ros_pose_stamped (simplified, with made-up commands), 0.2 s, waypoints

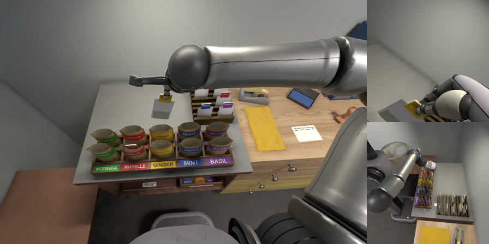R 438 18 246, 1 26 -96, 100 -9 -1, 0, tips 13 36 105, 14 48 106, 5 38 56, -8 35 49. Base. Head -4 57. Camera 120 -6 594, 54 -4 -84, -7 -100 0
pose: {position: {x: 0.4380, y: 0.0182, z: 0.2459}, orientation: {x: -0.732, y: -0.668, z: -0.093, w: 0.095}}
gripper: {position: 0.0000}
thumb: {thumb_x: 0.0127, thumb_y: 0.0364, thumb_z: 0.1054}
index: {index_x: 0.0141, index_y: 0.0476, index_z: 0.1065}
middle: {middle_x: 0.0051, middle_y: 0.0377, middle_z: 0.0555}
ring: {ring_x: -0.0085, ring_y: 0.0348, ring_z: 0.0487}
base: {forward: 0.0000, left: 0.0000, turn_left: 0.000}
head: {pan: -0.071, tilt: 0.994}

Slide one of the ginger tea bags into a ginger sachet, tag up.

pose: {position: {x: 0.4115, y: 0.0340, z: 0.2430}, orientation: {x: -0.731, y: -0.668, z: -0.094, w: 0.102}}
gripper: {position: 0.0005}
thumb: {thumb_x: 0.0133, thumb_y: 0.0485, thumb_z: 0.1019}
index: {index_x: 0.0154, index_y: 0.0357, index_z: 0.1023}
middle: {middle_x: 0.0051, middle_y: 0.0376, middle_z: 0.0545}
ring: {ring_x: -0.0085, ring_y: 0.0347, ring_z: 0.0486}
base: {forward: 0.0001, left: 0.0002, turn_left: 0.000}
